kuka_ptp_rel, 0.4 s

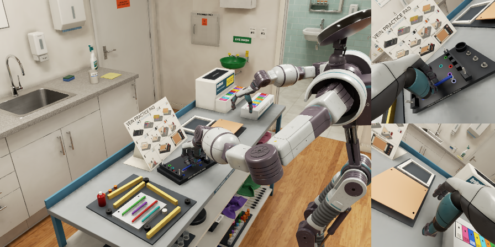R joints 67 64 -63 123 -138 71 -121, 632 -272 131, 0 0 -100, 100 -1 0, 100, tips 22 -2 153, 30 119 155, 6 119 154. L joints 62 72 -64 111 54 -47 32, 644 371 66, 0 0 -100, -97 25 0, 4, tips 21 -46 153, 34 -70 155, 9 -70 154. Torso joints 531. Base. Camera -118 1633 1023, 48 -76 -44, -85 -52 -3

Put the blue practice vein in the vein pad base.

R: GRIP(100.1)
L: PTP_REL {A1 -0.87, A2 -0.02, A3 -0.28, A4 -0.32, A5 -0.49, A6 1.15, A7 -0.35}
L: GRIP(0.3)
